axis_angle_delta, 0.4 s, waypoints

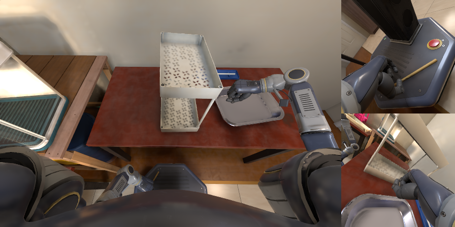R 467 -282 732, 7 34 -94, 20 92 34, 0, tips 34 65 102, 21 42 63, 6 40 64, -10 37 59, -22 37 54. L 89 147 294, 0 0 -100, 52 86 0, 11, tips 17 -29 107, 18 -65 108, 6 -44 74, -10 -40 66, -21 -39 60. Base. Head 0 59. Camera 99 0 1212, 51 0 -86, 1 -100 0

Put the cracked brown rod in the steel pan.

right position: 0.0 0.0 -0.1; thumb: 0.0 0.1 -0.1; index: 0.0 0.0 0.0; middle: 0.0 0.0 0.0; ring: 0.0 0.0 0.0; little: 0.0 0.0 0.0
left position: 0.1 0.1 -4.2; gripper: 1.1; thumb: 0.0 0.0 0.0; index: 0.0 0.0 0.0; middle: 0.0 0.1 -0.1; ring: 0.0 0.0 0.0; little: 0.0 0.0 0.0
base: 0.0 0.0 0.0
head: 0.1 0.0
